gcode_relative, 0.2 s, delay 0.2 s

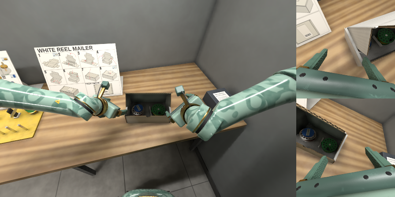R 456 -128 161, 75 6 -66, 47 -74 47, 104. L 490 154 107, 59 -23 -78, -52 -84 -15, 97. Base. Head 0 50. Camera 152 0 565, 64 0 -77, 0 -100 0

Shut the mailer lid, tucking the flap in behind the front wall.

T1 G91 G1 X4.3 Y-1.9 Z14.5 A-6.2 B1.6 C8.3 S103.8
T2 G91 G1 X9.9 Y-0.7 Z0.2 A0.8 B3.4 C-9.2 S96.7
